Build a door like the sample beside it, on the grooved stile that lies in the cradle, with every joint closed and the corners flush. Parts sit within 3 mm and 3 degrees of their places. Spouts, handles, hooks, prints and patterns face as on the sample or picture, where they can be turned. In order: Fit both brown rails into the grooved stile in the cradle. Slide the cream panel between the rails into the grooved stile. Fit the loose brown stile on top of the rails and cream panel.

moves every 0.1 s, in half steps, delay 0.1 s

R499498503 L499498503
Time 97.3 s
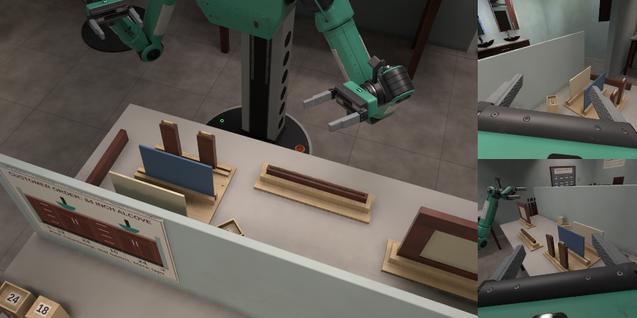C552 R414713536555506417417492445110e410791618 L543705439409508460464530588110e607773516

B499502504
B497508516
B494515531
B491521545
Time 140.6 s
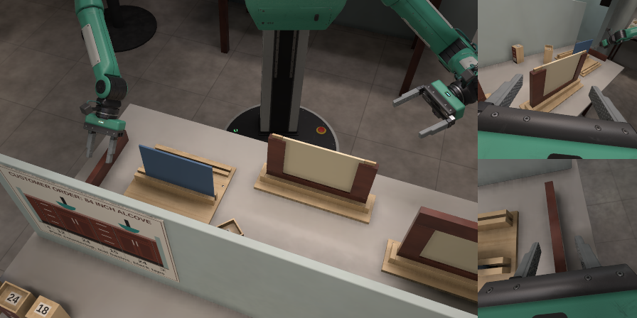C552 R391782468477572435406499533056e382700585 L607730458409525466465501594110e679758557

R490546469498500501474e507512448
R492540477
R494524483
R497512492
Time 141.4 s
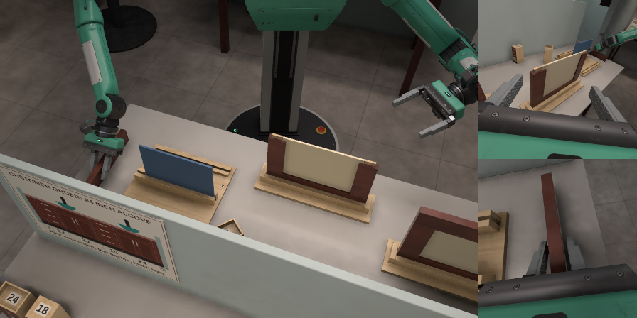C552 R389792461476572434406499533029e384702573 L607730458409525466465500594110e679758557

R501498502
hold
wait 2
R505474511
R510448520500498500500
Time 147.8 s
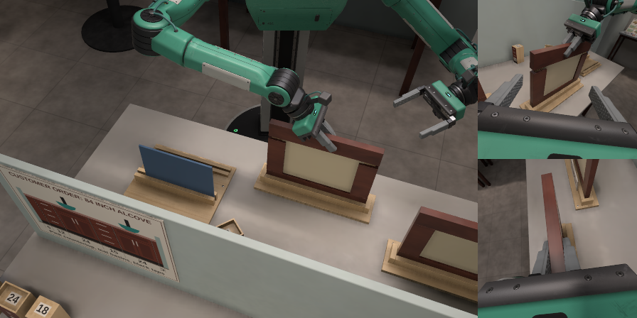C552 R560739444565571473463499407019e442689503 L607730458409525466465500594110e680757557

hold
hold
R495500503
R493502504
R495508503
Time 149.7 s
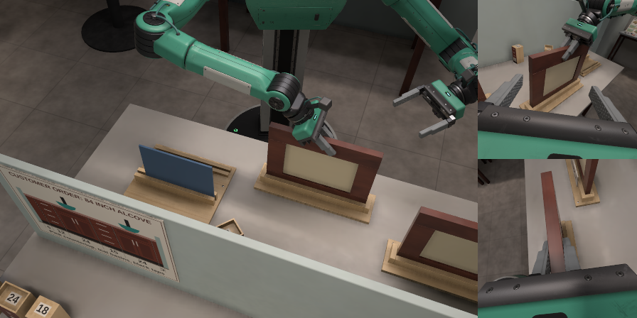C552 R560743444564573474463500407019e444691502 L607730458409525466465501594110e679758557

R498498504
R500496504
hold
R498496504
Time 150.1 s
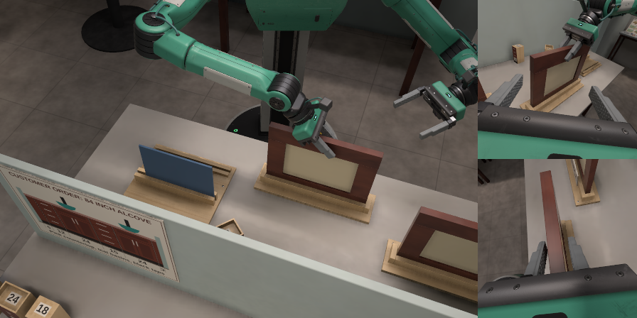C552 R561743444563573475463500407035e443691502 L607730458409525466465500594110e680758557

R495496503
R495494503500500500540
R488480507500500500540e493486504
R480462510499500498540
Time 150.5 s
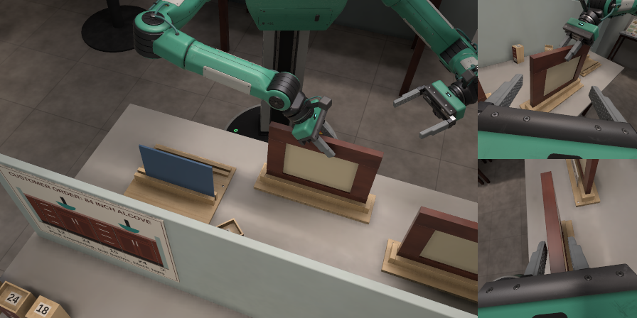C552 R560742444564573475463500407038e443690502 L607730458409525466465500594110e680757557

R471444514499500498540
R464432518500498500532
R464428518
R467436516
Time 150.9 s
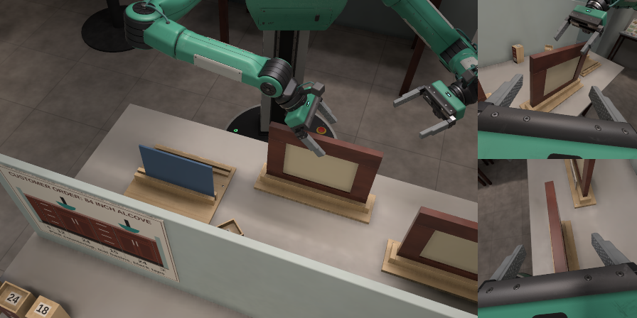C552 R554731446564572475463500407110e437685506 L607730458409525466465500594110e680757557

R475448513
R480464510
R490480506
hold
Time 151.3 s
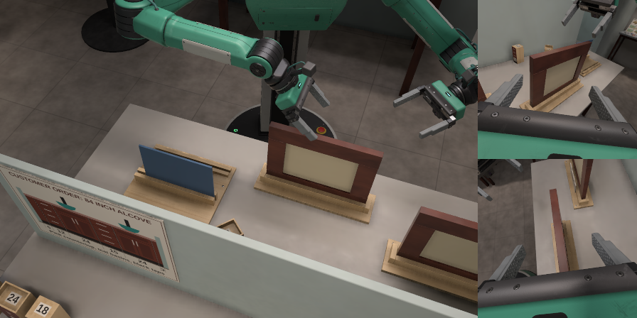C552 R549720449564573475464500407110e432680509 L607730458409525466465500594110e680757557

hold
hold
hold
hold
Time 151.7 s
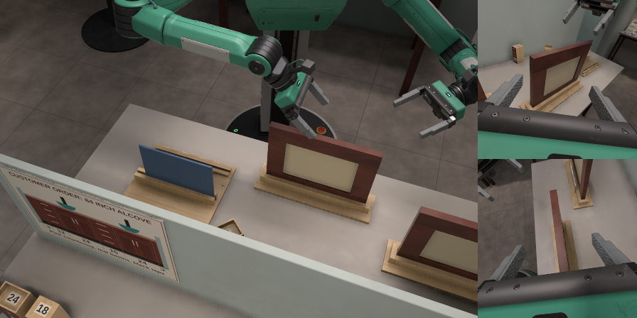C552 R549719449564573475464500407110e432680509 L607730458409525466465500594110e680757557

hold
hold
hold
hold
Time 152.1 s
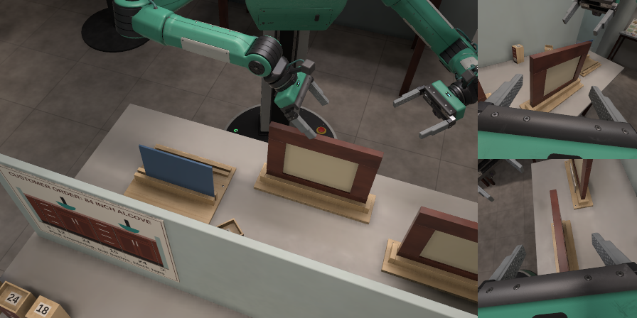C552 R549719449564573475464500407110e432680509 L607730458409525466465500594110e680757557

done
